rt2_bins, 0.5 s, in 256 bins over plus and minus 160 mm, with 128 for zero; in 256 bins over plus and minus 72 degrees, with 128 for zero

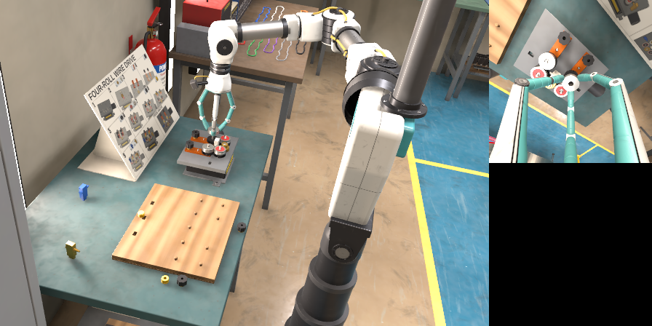R 463 -375 126, 0 0 -100, 26 -96 0, 30, tips 0 -21 199, 20 11 199, -18 11 199. Camera 86 879 918, 17 -80 -57, -95 -29 12

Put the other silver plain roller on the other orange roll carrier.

0 128 128 120 128 128 128 232 128 128 128 128 129 128 128 128 128
